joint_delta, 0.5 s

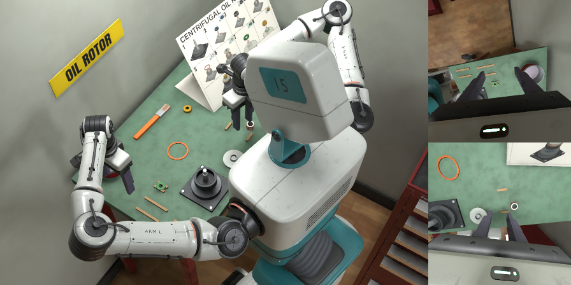R joints 117 40 -110 122 -73 78 -100, 363 -143 948, 0 1 -100, -5 -100 -1, 41. L joints 133 52 -126 103 114 -85 140, 441 291 1006, -1 0 -100, 99 15 -1, 86. Torso joints 331. Base. Camera -324 577 2276, 43 -37 -82, -69 -72 -4

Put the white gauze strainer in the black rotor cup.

R471584446506431483429500 L501499501499501498500500 T498 B500500500
